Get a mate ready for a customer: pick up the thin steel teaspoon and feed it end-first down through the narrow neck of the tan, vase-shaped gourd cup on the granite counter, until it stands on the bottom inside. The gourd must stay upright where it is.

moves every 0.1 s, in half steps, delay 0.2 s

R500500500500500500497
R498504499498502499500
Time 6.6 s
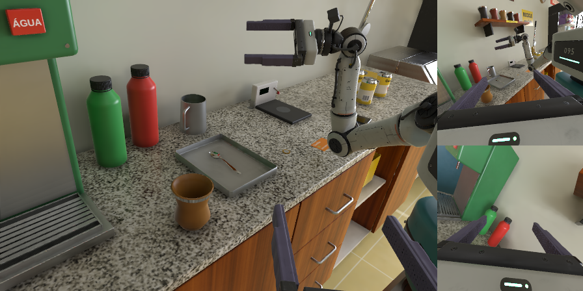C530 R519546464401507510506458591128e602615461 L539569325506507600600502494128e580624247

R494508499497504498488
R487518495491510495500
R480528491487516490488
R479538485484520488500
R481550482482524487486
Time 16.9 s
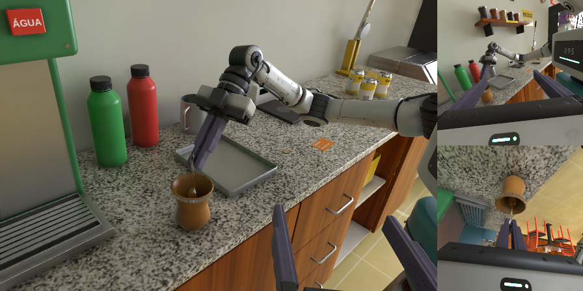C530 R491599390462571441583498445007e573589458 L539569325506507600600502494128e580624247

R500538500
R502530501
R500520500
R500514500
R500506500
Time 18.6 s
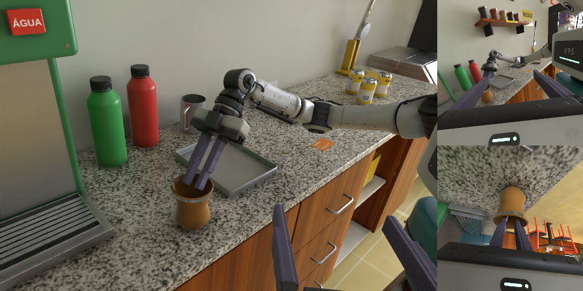C530 R490611391463571440583496444024e577595458 L539569325506507600600502494128e580624247

R524450537500500500540
R531440550500500500540
R535440555500498500540
R535448555500498500540
R528462544499500497540
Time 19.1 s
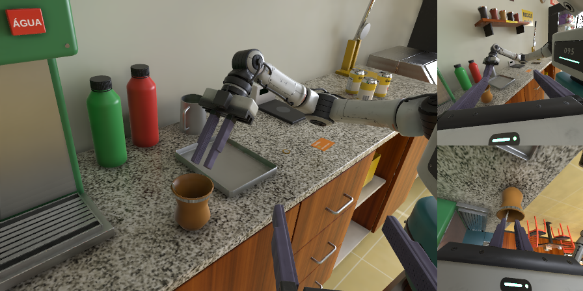C530 R495599399463571440582496444024e580590463 L539569325506507600600502494128e580624247

R518476529499500497540
R509488517500500500540
R504496505500500500535
hold
R500500500
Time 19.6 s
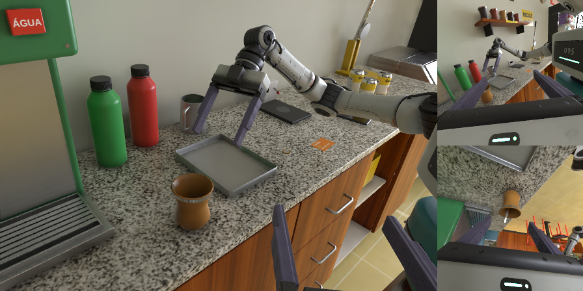C530 R502590409463571440583495444112e585585468 L539569325506507600600502494128e580624247

hold
hold
hold
hold
hold
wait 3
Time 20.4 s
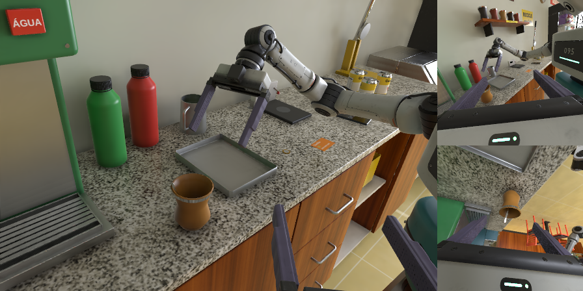C530 R502590410463571440583495444128e585585468 L539569325506507600600502494128e580624247

hold
hold
hold
hold
hold
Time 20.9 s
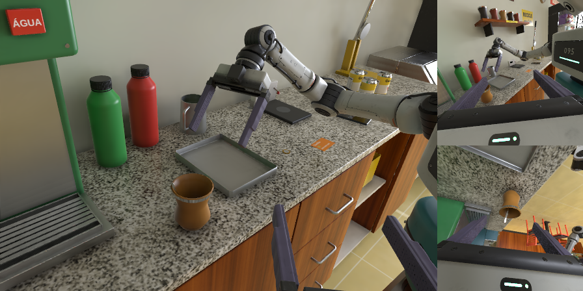C530 R502590410463571440583495444128e585585468 L539569325506507600600502494128e580624247

hold
hold
hold
hold
hold
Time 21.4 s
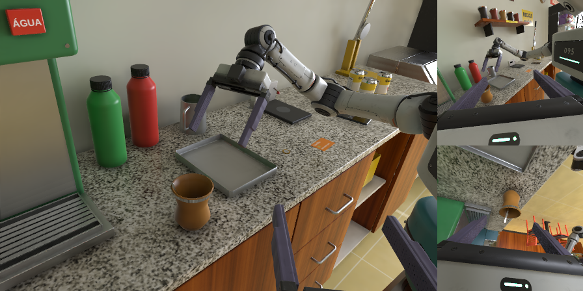C530 R502590410463571440583495444128e585585468 L539569325506507600600502494128e580624247

done
